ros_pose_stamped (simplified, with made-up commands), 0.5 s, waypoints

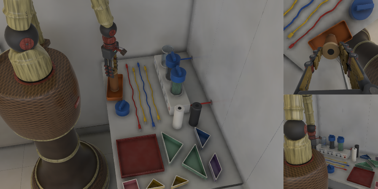R 306 273 151, 0 0 -100, -26 -97 0, 48. Camera 693 -829 1273, -13 65 -75, 98 20 0
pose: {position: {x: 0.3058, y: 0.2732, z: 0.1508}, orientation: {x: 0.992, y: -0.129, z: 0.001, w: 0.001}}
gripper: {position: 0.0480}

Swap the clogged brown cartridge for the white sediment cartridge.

pose: {position: {x: 0.3059, y: 0.2733, z: 0.1512}, orientation: {x: 0.992, y: -0.127, z: 0.004, w: 0.000}}
gripper: {position: 0.0721}
